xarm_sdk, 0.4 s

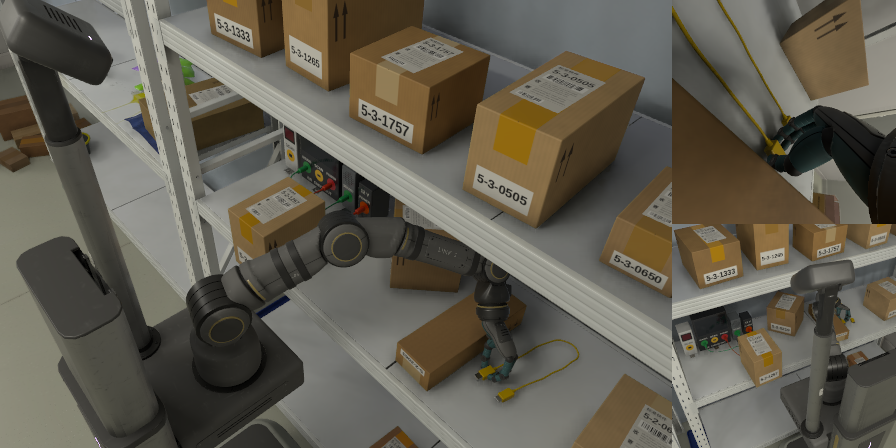R 459 -351 14, -30 7 -95, -22 -97 0, 14, tips 13 24 104, 20 51 105, 6 51 105. Base. Camera -236 -681 1029, 49 57 -66, 76 -65 0
arm.set_servo_cartesian([458.8, -351.0, 14.4, -179.9, 18.0, -12.9])
arm.set_gripper_position(151)
arm.move_thumb(12.8, 23.9, 104.2)
arm.move_index(19.9, 50.9, 105.3)
arm.move_middle(5.6, 50.8, 105.0)
base.move(0.0, 0.0, 0.0)

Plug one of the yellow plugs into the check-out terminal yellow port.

arm.set_servo_cartesian([455.4, -350.0, 43.4, -179.9, 18.0, -9.3])
arm.set_gripper_position(3)
arm.move_thumb(14.4, 38.8, 99.6)
arm.move_index(18.4, 43.7, 102.7)
arm.move_middle(5.1, 42.7, 101.5)
